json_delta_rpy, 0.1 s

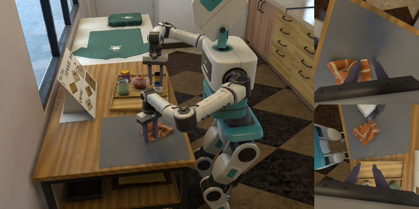R 392 -111 1029, 0 0 -100, 97 -25 0, 46. L 448 129 839, 0 1 -100, 83 55 1, 46. Base. Camera 504 1440 1872, -6 -84 -53, -100 9 -3

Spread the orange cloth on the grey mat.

{"left": {"position": {"x": -0.3, "y": 0.3, "z": -1.8}, "rotation": {"roll": -0.4, "pitch": -0.1, "yaw": 0.0}, "grip": 0.31}}
